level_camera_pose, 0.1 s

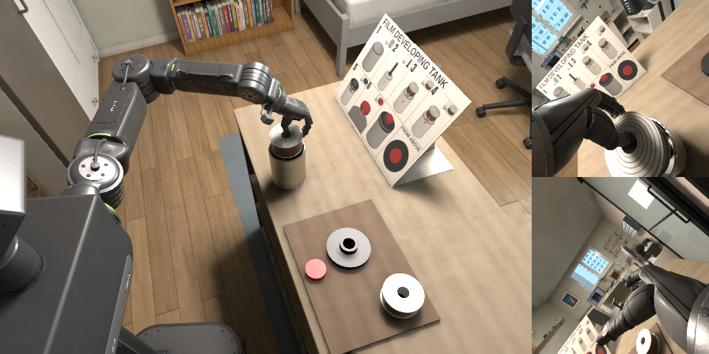R 102 601 99, 26 -14 96, 97 1 -26, 81, tips 13 -10 103, 18 89 104, 3 90 105, -11 90 102, -24 88 86. L 10 712 689, -5 100 -2, -96 -5 -26, 21, tips 12 -22 104, 20 -55 105, 6 -56 105, -8 -36 47, -18 -35 43. Base. Camera 887, -8 79 61, 100 10 0
R526650275526486596597501474081t500500500i500500500m500500500r500500500l500500500 L503678422495600498404495474021t500500500i500500500m500500500r500500500l500500500 B500500500

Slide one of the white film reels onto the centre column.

L502680423495600496404494474006t503487496i499507498m499505498
